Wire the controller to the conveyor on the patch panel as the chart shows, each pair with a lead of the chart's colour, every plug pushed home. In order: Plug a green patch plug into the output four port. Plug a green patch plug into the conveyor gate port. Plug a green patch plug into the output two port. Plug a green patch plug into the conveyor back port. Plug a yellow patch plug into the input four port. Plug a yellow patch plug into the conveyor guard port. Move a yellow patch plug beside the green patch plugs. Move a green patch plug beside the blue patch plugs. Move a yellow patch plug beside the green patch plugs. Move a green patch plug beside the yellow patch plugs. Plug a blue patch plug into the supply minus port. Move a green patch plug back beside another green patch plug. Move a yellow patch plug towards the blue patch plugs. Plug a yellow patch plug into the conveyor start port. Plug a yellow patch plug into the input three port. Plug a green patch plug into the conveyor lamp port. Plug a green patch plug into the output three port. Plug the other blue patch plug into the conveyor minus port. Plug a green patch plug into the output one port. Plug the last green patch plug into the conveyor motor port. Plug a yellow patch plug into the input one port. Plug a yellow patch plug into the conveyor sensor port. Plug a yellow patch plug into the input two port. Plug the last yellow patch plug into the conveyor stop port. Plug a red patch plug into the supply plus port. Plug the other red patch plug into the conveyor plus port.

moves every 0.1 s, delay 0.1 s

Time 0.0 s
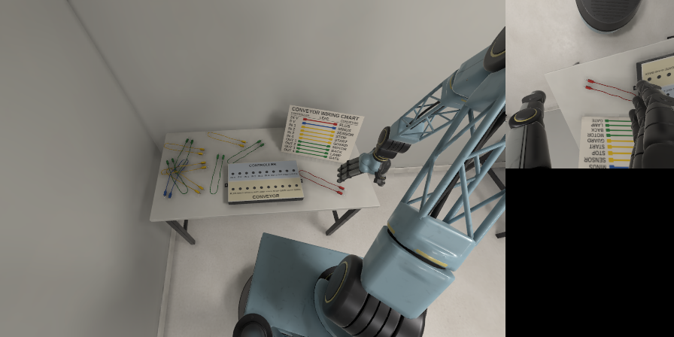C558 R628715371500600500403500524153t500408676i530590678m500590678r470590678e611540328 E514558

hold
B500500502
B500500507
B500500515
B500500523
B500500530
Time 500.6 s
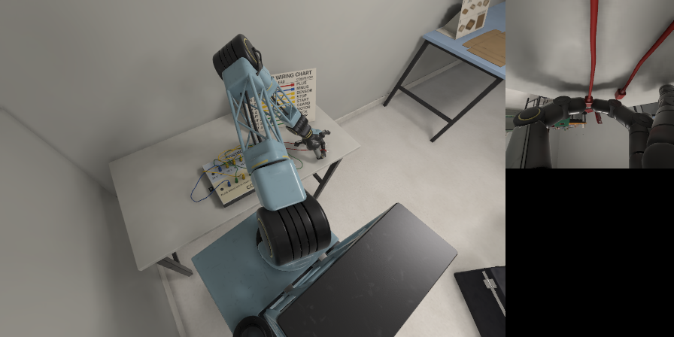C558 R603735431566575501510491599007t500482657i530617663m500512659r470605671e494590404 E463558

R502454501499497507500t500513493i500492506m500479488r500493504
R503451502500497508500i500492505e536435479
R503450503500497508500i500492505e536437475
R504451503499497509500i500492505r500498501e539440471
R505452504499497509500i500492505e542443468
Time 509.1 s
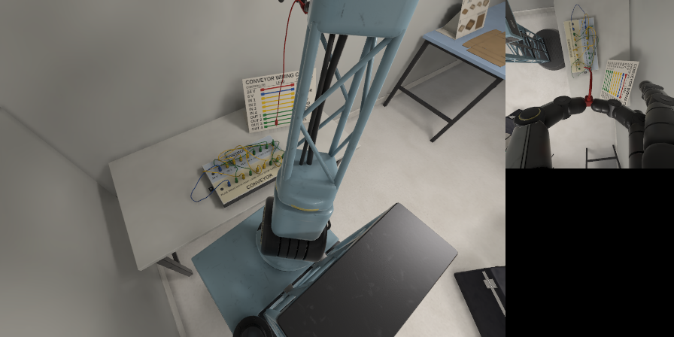C558 R533570433486599496463498593007t500482657i530594677m500512659r470595676e530503320 E463558

R422500487498497505500t500515492m500478487
R422500487498498505500
R422499488498498505500
R422499488498497506500
R422499488498497506500
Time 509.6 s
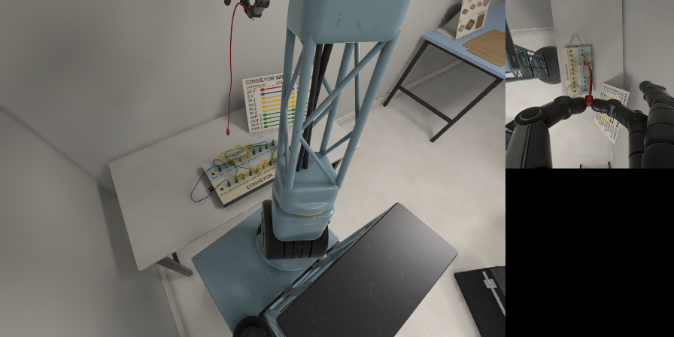C558 R493570426479597492459498591006t500483657i530595676m500512660r470595676e524502317 E463558

R422500488497497505500
R422500488497498505500
R421500488498498505500
R422499488498498506500
R422499488498497506500e487506518
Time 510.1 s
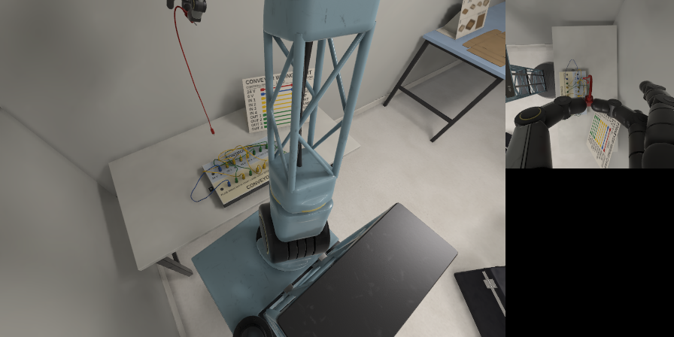C558 R452570419472595487455499589006t500483657i530595676m500512660r470595676e516504322 E463558

R423500489498497506500
R427500490498498505500
R431499489498498505500
R436499490498498505500
R446500493498498505500
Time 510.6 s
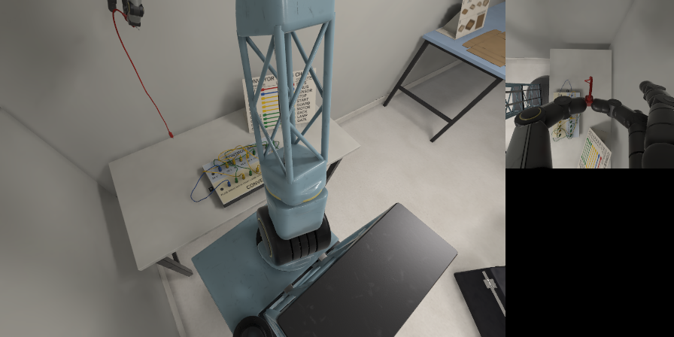C558 R414569412466592481451500587006t500483657i530595676m500512660r470594676e507509332 E463558

R467500496
R488500499499500503500
R500499500500500502500
Rt500511494i500498501m500482490r500499501
Rt500508496i500496502m500487494r500496502
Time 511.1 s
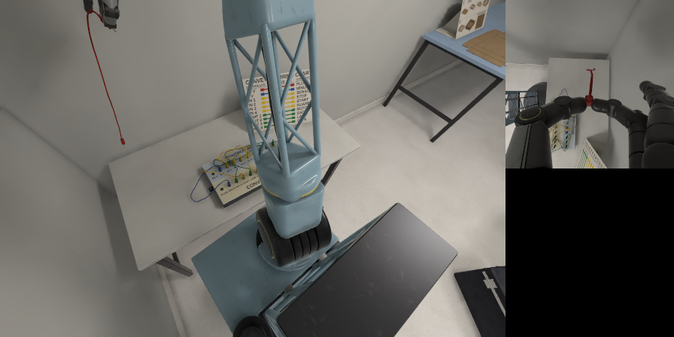C558 R405569411463591479449499586006t500483657i530595676m500512660r470594676e503510335 E463558

Rt500507496i500497501m500490495r500497501
R488499499499499502500i500500501r500499500
R470499496498498503500t500507496i500502500m500489494r500502499
R460501495498498504500
R461501494498498504500
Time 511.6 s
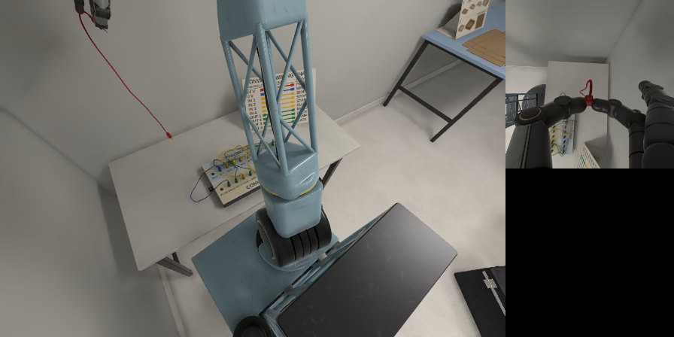C558 R395570410461589477448499585007t500483658i530594677m500513660r470593677e500513339 E463558

R469499495497498504500t500508496i500500499m500487493r500501499
R475499497497497505500t500509495m500485492
R480507499497497505500t500511494i500501499m500483490
R485514498498498505500t500509495i500500501m500485492
R491525499497498504500t500507496i500499501m500489494r500499501
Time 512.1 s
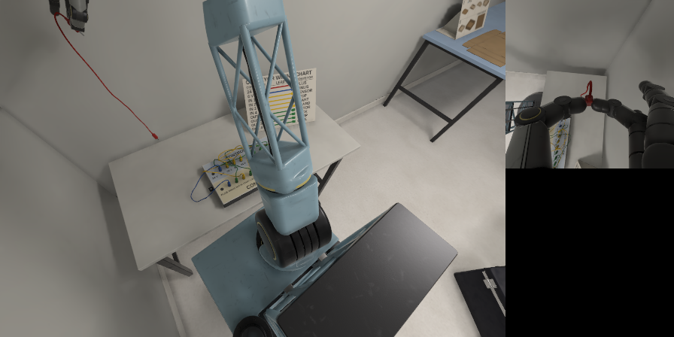C558 R382572408456585471444499583007t500483658i530595676m500512660r470594676e494518345 E463558

R496535500497498504500i500499500m500488493r500500501
R503548501497498504500t500509495m500485492
R510557499497498505500t500511494i500501499m500483490
R517561494497498505500t500512493m500481488r500500499
R523563492497498504500t500514492m500479487
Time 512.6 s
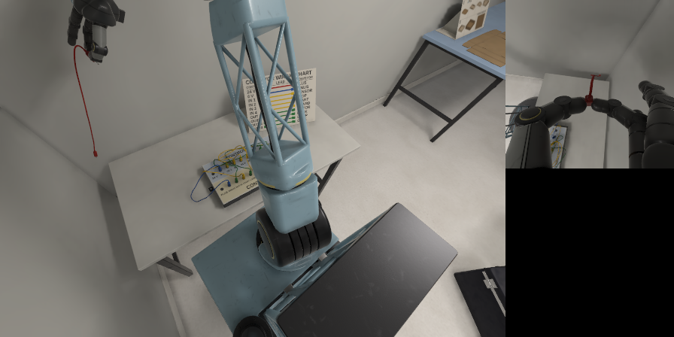C558 R384597407451579464440499580007t500483658i530594676m500512660r470594677e497519350 E463558

R531563489498498503500t500514491m500477485
R537563487498497503500r500501500
R540562486497497503500m500478486
R540562486497498503500
R540563486497498503500
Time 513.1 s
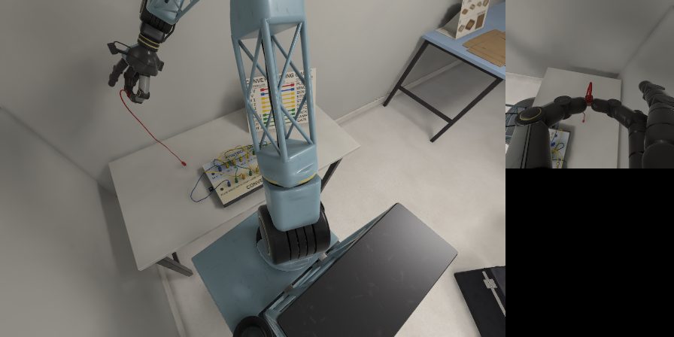C558 R403630400448574458437499578006t500483658i530594676m500512660r470595676e506521355 E463558

R541563484498498502500
R541563484498498502500
R540563484498499502500
R540563485498499501500
R541563485499499501500
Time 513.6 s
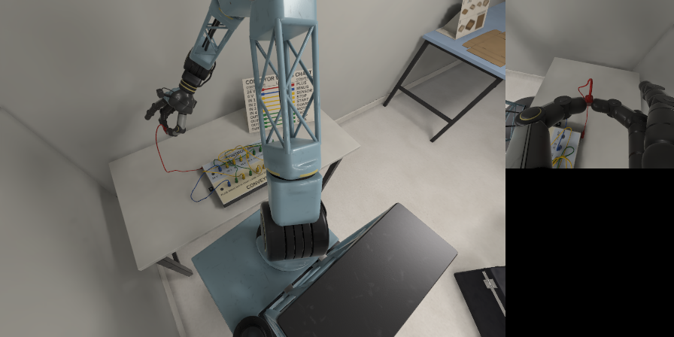C558 R423664392445570454435499576006t500483658i530594676m500512660r470595676e514529368 E463558

R541563485499499501500
R541562484
R537556486499499500500
R531548487
R524537491
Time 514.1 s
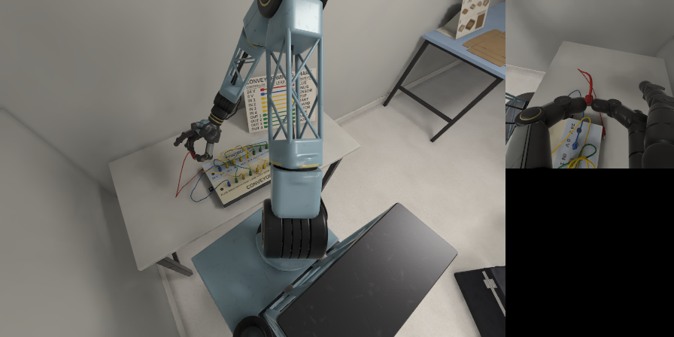C558 R443694384445568451434500575006t500483658i530594676m500512660r470595676e525545385 E463558

R518527493
R510515496
R504506498
Rt500513492m500480488r500499500
Rt500509494i500498501m500485492r500498501
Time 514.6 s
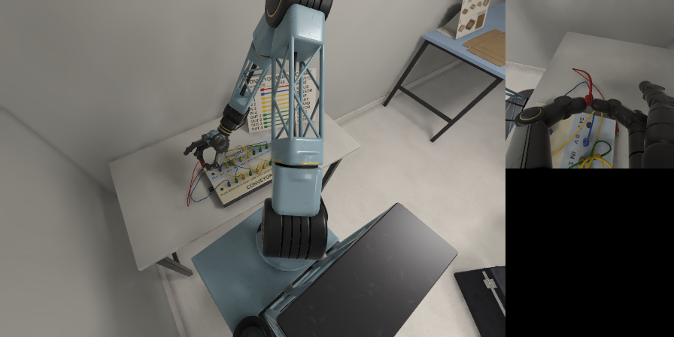C558 R448702382445568452434500575006t500483658i530594676m500512660r470594677e527550389 E463558

Rt500507496m500490495r500498501
Ri500499501r500499500
Rt500507496i500501500r500501500
Rr500501499
hold
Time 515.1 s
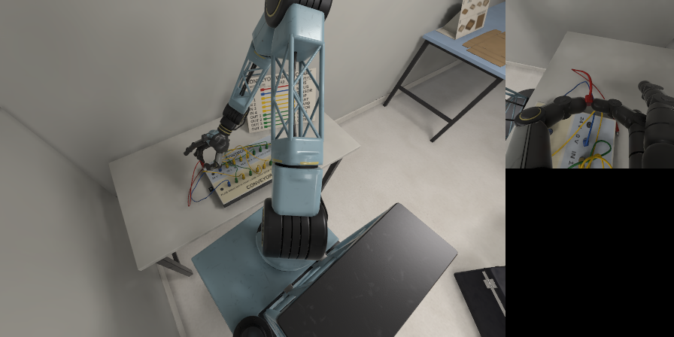C558 R448702382445568452434500575007t500483658i530593677m500513660r470594677e527550388 E463558

hold
R496494500501499499500
R490486500502499498500
R483478499503500497500
R478472499504500496500
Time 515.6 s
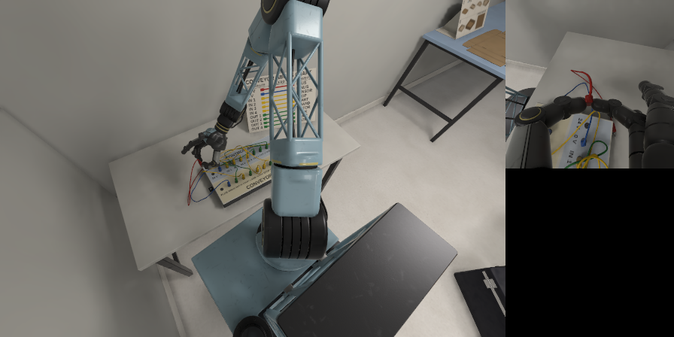C558 R444697382447571453433500574007t500483658i530594677m500513660r470593676e524544384 E463558

R472465500505500495500i500501499m500488494r500501500
R465460500505500494500t500509495m500486492
R462459499506499493500t500510494m500483491
R461460500506499493500t500512493m500481489
R459462500506500494500t500513492m500479487
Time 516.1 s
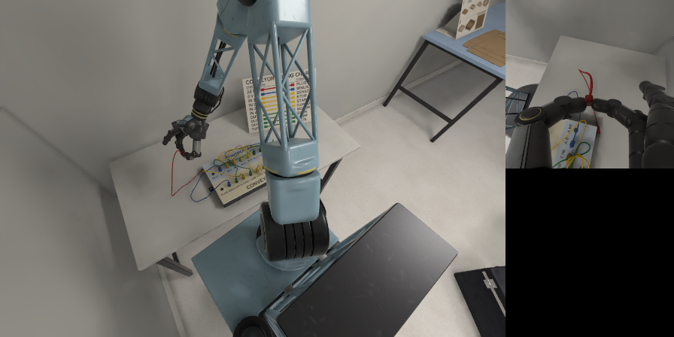C558 R427677383456580460433500574007t500483658i530594676m500512660r470595676e508527365 E463558

R458464500506500494500t500515491m500478486
R458467500506500494500
R457469500506500494500
R455471500506500494500
R453472500506500494500
